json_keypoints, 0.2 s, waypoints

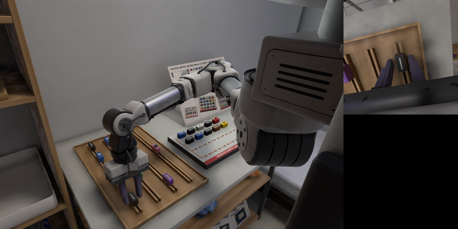R 504 157 40, -20 1 -98, -1 100 1, 32. Base. Camera 96 345 522, 70 -56 -45, -61 -79 2
{"arm": {"points": [528.4, 155.8, 157.3, 504.6, 131.0, 39.4, 504.1, 182.8, 40.0]}, "base": [0.0, 0.0, 0.000]}

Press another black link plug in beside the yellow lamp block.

{"arm": {"points": [528.4, 155.6, 157.1, 504.6, 146.7, 39.4, 504.4, 166.7, 39.6]}, "base": [-0.2, -0.2, 0.000]}
